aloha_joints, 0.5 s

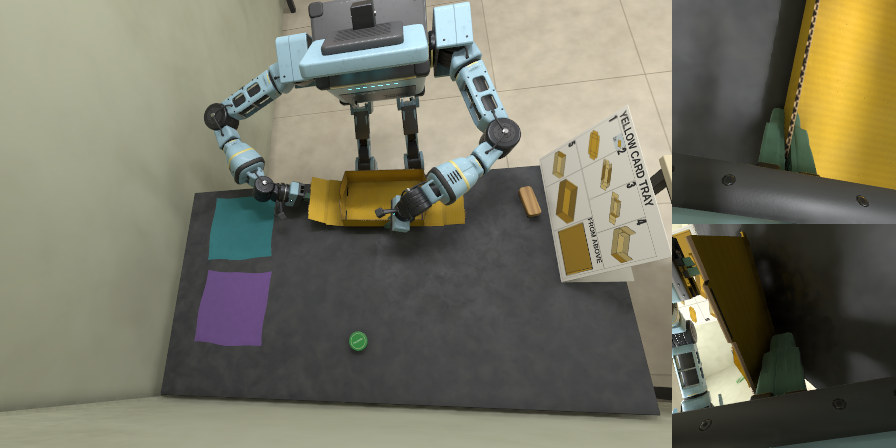R joints 87 72 -73 108 -42 50 7, 454 -222 835, 4 88 -47, -2 -47 -88, 0. L joints 109 24 -83 84 -85 69 -36, 560 14 827, -4 -45 -89, -100 5 2, 2. Torso joints 343. Base. Camera 1021 102 2036, -36 -20 -91, -2 98 -21
[1.909, 0.411, -1.444, 1.458, -1.479, 1.209, -0.635, 0.02, 1.512, 1.252, -1.281, 1.884, -0.725, 0.867, 0.128, 0.00, 0.343, 0.000, 0.000, 0.000]

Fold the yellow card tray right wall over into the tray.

[1.904, 0.404, -1.474, 1.469, -1.528, 1.195, -0.604, 0.00, 1.517, 1.243, -1.283, 1.891, -0.736, 0.858, 0.145, 0.00, 0.343, 0.000, 0.000, 0.000]
